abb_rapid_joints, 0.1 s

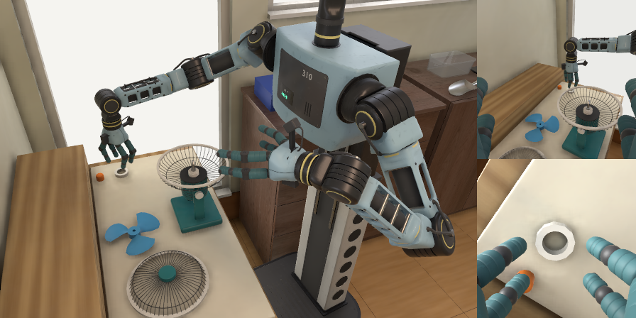R joints 40 45 -37 65 56 -86 -119, 525 -416 76, 0 1 -100, -55 84 0, 49, tips 19 -33 131, 19 33 131, -19 33 131, -19 -33 131. L joints -13 36 30 144 -70 68 -128, 360 157 425, 39 -91 -15, -92 -39 -4, 112, tips 19 66 131, 19 -66 131, -19 -66 131, -19 66 131. Torso joints 765. Base. Camera 692 728 883, -39 -71 -59, -88 47 2
T_ROB_R: MoveAbsJ [40.3,45.2,-37.2,64.6,55.7,-86.4,-118.6], vmax, fine, tool0;
T_ROB_R: g_MoveTo 49.3;
T_ROB_R: Set_thumb [18.9,-32.5,130.9];
T_ROB_R: Set_index [18.6,33.0,131.0];
T_ROB_R: Set_middle [-18.6,32.5,131.1];
T_ROB_R: Set_ring [-18.6,-33.0,130.8];
T_ROB_L: MoveAbsJ [-12.6,35.8,30.1,143.5,-70.5,68.4,-128.0], vmax, fine, tool0;
T_ROB_L: g_MoveTo 111.7;
T_ROB_L: Set_thumb [18.6,66.1,131.0];
T_ROB_L: Set_index [18.6,-66.2,131.0];
T_ROB_L: Set_middle [-18.6,-66.2,131.0];
T_ROB_L: Set_ring [-18.6,66.2,131.0];
Set_torso [765.2];
Set_base [0.0,0.0,0.0];

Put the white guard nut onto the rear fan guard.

T_ROB_R: MoveAbsJ [40.3,44.3,-37.5,62.8,55.3,-85.1,-119.2], vmax, fine, tool0;
T_ROB_R: g_MoveTo 46.0;
T_ROB_R: Set_thumb [18.9,-30.6,130.4];
T_ROB_R: Set_index [18.6,29.0,130.5];
T_ROB_R: Set_middle [-18.6,28.5,130.5];
T_ROB_R: Set_ring [-18.6,-29.7,130.3];
Set_base [0.0,0.1,0.0];
